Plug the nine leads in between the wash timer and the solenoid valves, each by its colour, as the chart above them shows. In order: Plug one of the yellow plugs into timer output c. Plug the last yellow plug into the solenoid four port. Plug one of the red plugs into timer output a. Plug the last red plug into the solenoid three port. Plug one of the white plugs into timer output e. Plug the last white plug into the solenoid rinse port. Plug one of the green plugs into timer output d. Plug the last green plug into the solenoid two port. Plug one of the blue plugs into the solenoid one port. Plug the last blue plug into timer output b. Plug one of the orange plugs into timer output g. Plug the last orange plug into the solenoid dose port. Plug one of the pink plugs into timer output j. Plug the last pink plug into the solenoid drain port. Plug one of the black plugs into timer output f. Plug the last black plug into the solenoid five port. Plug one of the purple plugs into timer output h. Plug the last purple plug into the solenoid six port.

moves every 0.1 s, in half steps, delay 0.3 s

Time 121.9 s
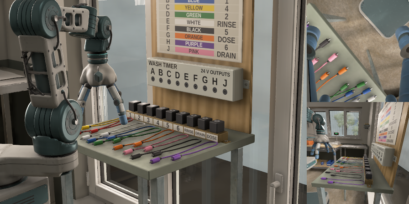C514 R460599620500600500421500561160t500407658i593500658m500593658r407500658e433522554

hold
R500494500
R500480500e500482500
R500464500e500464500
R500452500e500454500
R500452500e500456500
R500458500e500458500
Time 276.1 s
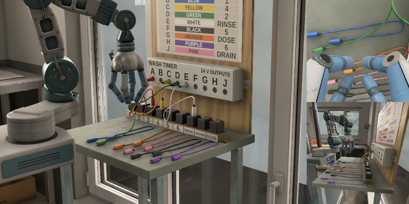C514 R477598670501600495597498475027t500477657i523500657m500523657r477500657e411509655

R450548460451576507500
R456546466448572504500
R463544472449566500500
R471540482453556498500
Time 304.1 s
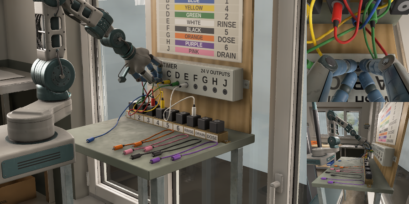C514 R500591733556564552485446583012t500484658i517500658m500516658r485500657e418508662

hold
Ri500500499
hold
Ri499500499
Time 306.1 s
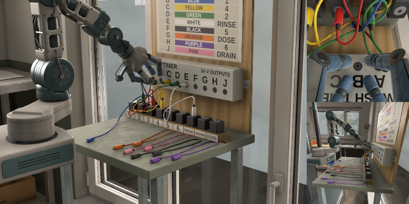C514 R496590730554568550488448584035t500473658i532500657m500527658r473500657e413508658

R445508472474510535500i498500501
R450516472472510534500i496500501
R455522473473510530500i495500500
R465520479479508524500
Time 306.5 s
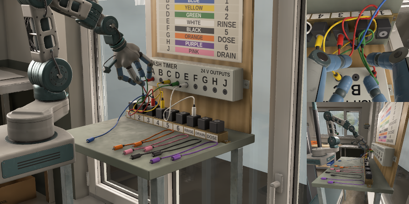C514 R486591724543582537501459591036t500472658i533500657m500528658r472500657e408508656

R477512487485506516500
R490506493492504509500
hold
hold
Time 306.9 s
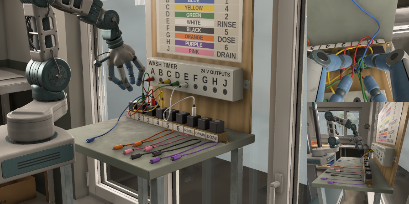C514 R477595718528594520513476596036t500472658i528500657m500528658r472500657e410508658

hold
R500504503500504497500
R500508506503510494500
R499516513504522490500
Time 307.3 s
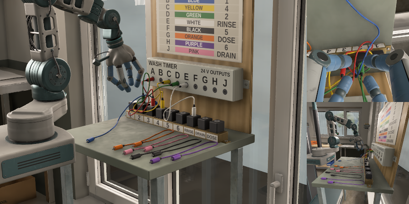C514 R476595718525595517515478596036t500472658i528500657m500528658r472500657e411508660

R498524517504530487500
R497528519505534483500
R497528519506536481500
R498526517509534481500
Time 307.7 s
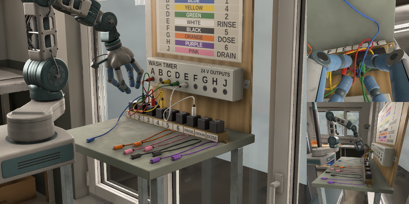C514 R476598720532593516524476594036t500472658i528500657m500528658r472500657e410508661

R501528517509530481500
R506528514506522487500
R508528510504512493500
R513526506501506496500
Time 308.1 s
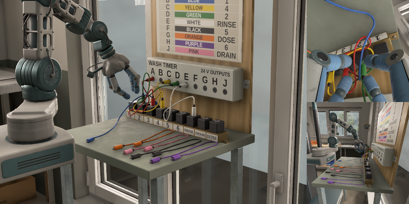C514 R476604723547588511543467584036t500472658i528500657m500528658r472500657e409508668

R513524504
R510516501
R508510500
hold
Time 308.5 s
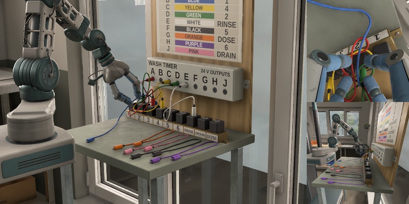C514 R479610725552585508548463579036t500472658i528500657m500528658r472500657e411510677

hold
R500500500
hold
hold
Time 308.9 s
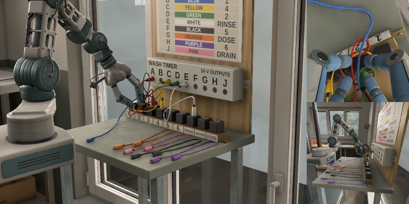C514 R480611725552585508548463579036t500472658i528500657m500528658r472500657e412510678

R500502500t500505500i496500500m500495500r505500500
hold
R501502501t500505500i496500500m500495500
Rt500505500i496500500m500495500r505500500
Rt500505500i496500500m500495500r505500500
Rt500505500i496500500m500495500r505500500
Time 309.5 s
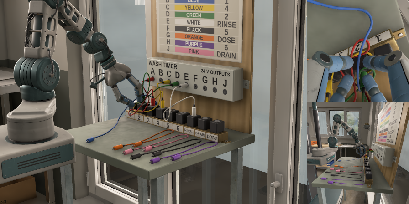C514 R480612725552585508548463579028t500477658i525500657m500524658r476500657e413510678

Rt500505500i496500500m500495500r505500500
Rt500506500i496500500m500495500r505500500
Rt500506500i496500500m500495500r505500500
Rt500506500i496500500m500494500r505500500
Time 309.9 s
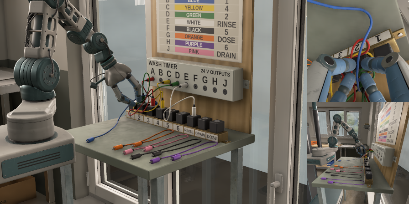C514 R480612725552585508548463579016t500483658i520500657m500518658r482500657e413510678

Rt500506500i495500500m500494500r505500500
Rt500506499i495500500m500494499r505500500
Rt500508499i494500500m500493499r506500500
Rt500504498i493500499m500492499r508500499
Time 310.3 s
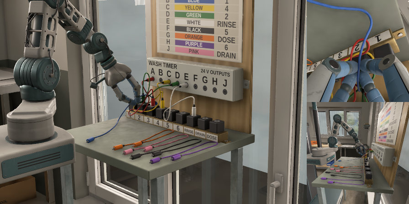C514 R480612725552585508548463579004t500489658i516500658m500513658r487500658e413510678

Ri492500498m500491498r509500498
Ri496500498m500496497r511500497
Rt500512495i487500493m500486492r515500492
Rt500519490i476500486m500475484r525500484
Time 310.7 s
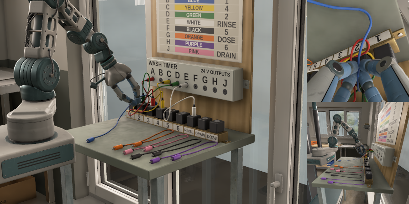C514 R480612725552585508548463579002t500490660i515500660m500511660r488500660e413510678

Rt500525485i467500478m500465476r534500475
Rt500524484i468500478m500466476r534500475
hold
hold
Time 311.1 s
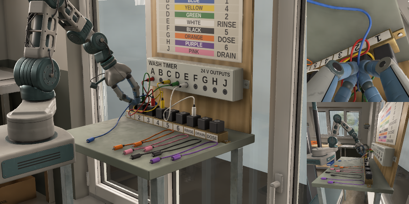C514 R480612725552585508548463579000t500491659i513500659m500509659r489500660e413510678

hold
hold
hold
hold
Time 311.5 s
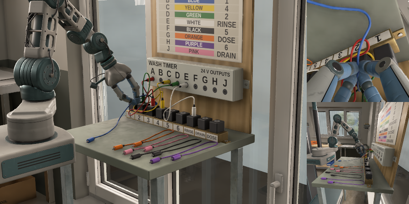C514 R480612725552585508548463579000t500492659i512500658m500509659r490500660e413510678

R500496497
R500490497501500501500
R499482499500500503500
R499474499500500503500
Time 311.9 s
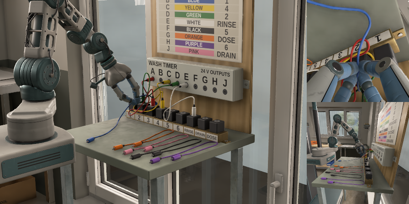C514 R480612725552585508548463579000t500492659i512500658m500509659r490500659e413510678

R497470497500500503500
R497468497499500504500
R501464499497500506500
R504460501498500509500
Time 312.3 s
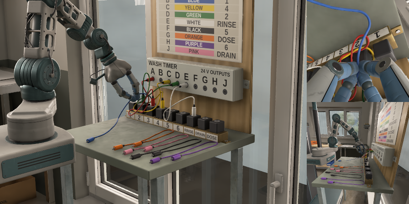C514 R479607725551586509549463579000t500492659i512500658m500508659r490500659e412509675

R506456500499500510500
R508452500498500511500
R510452501498500511500
R511452502499500513500
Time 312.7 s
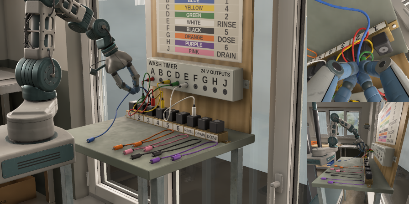C514 R480600725547588508550466580000t500492659i512500658m500508659r490500659e411508671

R510450501498500514500
R508448500498500514500
R506450500498500514500
R504448501498500511500
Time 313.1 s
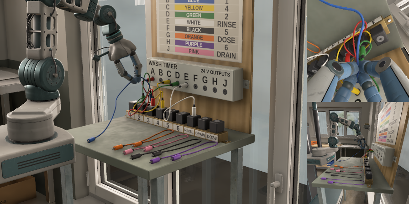C514 R481588725537593507553473580000t500492659i512500658m500508659r490500659e413508669

R504450501498500511500
R504454501498500511500
R506466500499500510500
R503478500499500507500
